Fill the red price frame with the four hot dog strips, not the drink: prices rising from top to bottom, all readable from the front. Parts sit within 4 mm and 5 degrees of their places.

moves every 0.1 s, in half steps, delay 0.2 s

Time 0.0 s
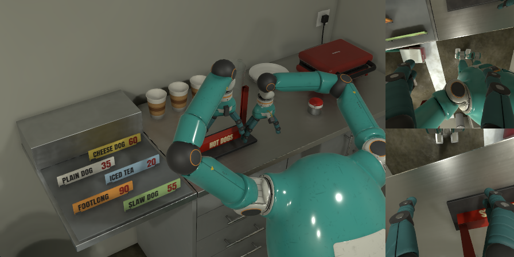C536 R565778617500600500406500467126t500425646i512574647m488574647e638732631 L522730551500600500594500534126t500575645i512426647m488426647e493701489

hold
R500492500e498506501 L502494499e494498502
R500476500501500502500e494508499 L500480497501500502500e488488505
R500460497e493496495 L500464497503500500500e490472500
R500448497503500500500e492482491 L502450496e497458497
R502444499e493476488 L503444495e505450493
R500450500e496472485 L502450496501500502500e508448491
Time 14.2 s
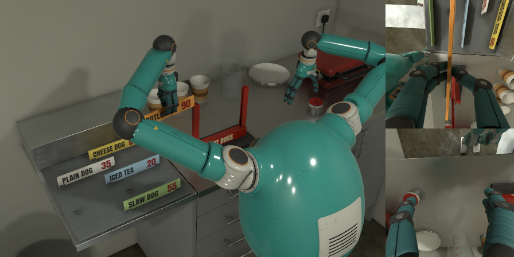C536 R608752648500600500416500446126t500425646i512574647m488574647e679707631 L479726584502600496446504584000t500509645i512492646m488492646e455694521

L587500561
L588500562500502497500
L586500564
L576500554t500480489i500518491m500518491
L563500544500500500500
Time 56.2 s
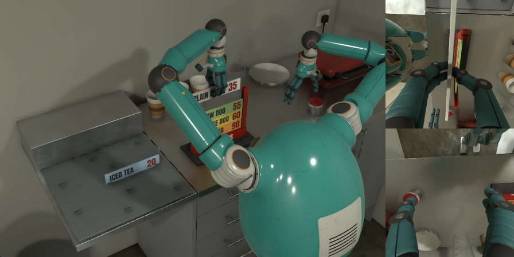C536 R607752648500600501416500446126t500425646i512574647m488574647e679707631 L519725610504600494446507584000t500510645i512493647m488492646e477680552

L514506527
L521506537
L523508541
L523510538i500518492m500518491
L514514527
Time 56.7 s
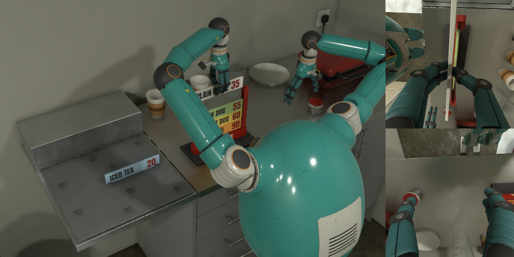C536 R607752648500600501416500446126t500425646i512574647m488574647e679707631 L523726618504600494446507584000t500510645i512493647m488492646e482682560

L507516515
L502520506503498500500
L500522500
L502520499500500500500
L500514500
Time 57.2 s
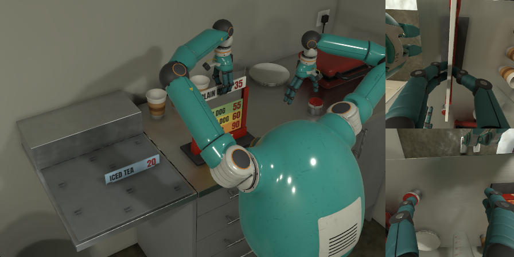C536 R607752648500600501416500446126t500425646i512574647m488574647e679707631 L526731622504600495445506583000t500510645i512493647m488493646e484683563

L500508500
hold
hold
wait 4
L500506500
L500516500
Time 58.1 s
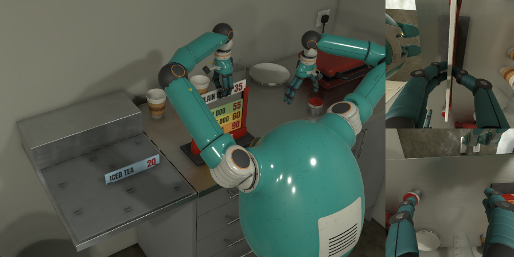C536 R607752648500600501416500446126t500425646i512574647m488574647e679707631 L526734622504600495445506583000t500510645i512493647m488493646e483685563

L500528500
L500536500
L500532497
L502526499
L502518499
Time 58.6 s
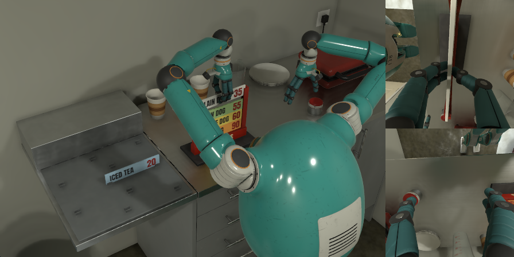C536 R607752648500600501416500446126t500425646i512574647m488574647e679707631 L526740622504600495445506583000t500510645i512493647m488493646e482687564

L502514499
L500510500
hold
hold
L500506500t500484492i500514494m500514494
L500504500t500494498i500505498m500505498
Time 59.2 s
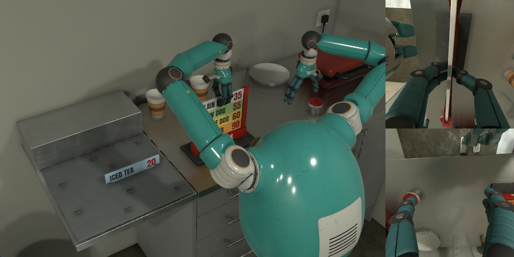C536 R608752648500600501416500446126t500425646i512574647m488574647e679707631 L526743622504600495445506583000t500509645i512493647m488493646e481688564

L500502500t500501500i500499500m500499500
L500500500
L500490500t500501500i500499500m500499500
L500474500503500500500t500502500i500498500m500498500
L502448499505500503500t500508499i500490499m500491499
L500430497507502505500t500517499i500483499m500484499
L502430490505502503500t500513500i500486499m500486500
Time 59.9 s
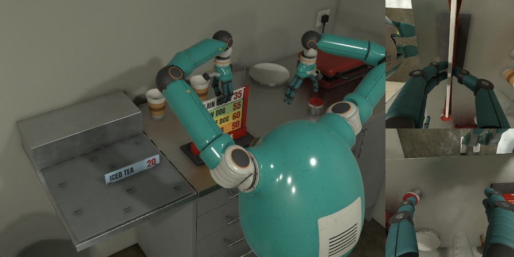C536 R607751648500600501416500446126t500425646i512574647m488574647e679707631 L526737622503600497445504583009t500514645i512488647m488488647e482686563

L502442477504500502500t500502501i500497500m500496501e508464475
L500462453503500503500t500504500i500494500m500493500e489472462
L503478428t500508500i500490500m500490500e473480452
L504484411500500500500i500490500e469482440
L505490402m500494500e465486436
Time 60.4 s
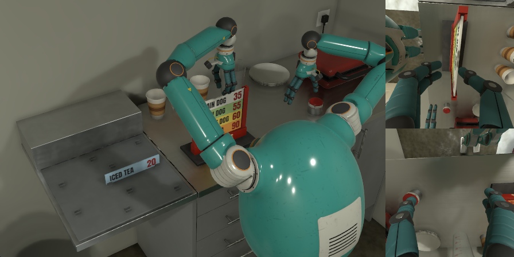C536 R608752648500600500416500446126t500425646i512574647m488574647e679708631 L526724614500600500446500584034t500526645i512475647m488475647e483679557

L505494408e470488439
L505496421
L504494442
L503500466
L501498486
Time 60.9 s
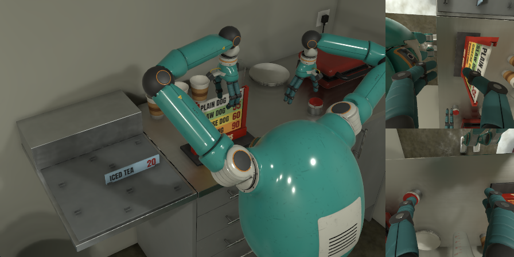C536 R607751648500600501416500446126t500425646i512574647m488574647e679707631 L527722590500600501446499584049t500534645i512467646m488467647e474675540

hold
hold
hold
hold
hold
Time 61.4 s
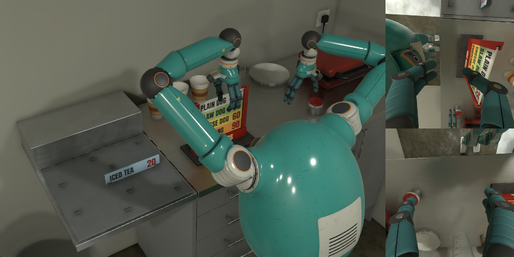C536 R607752648500600501416500446126t500425646i512574647m488574647e679707631 L527721587500600500446500584049t500534645i512467646m488467647e473674538

hold
hold
hold
hold
hold
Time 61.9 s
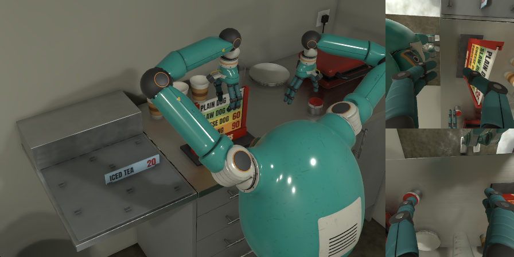C536 R607751648500600501416500446126t500425646i512574647m488574647e679707631 L527721587500600500446500584049t500534645i512467646m488467647e473674538

done
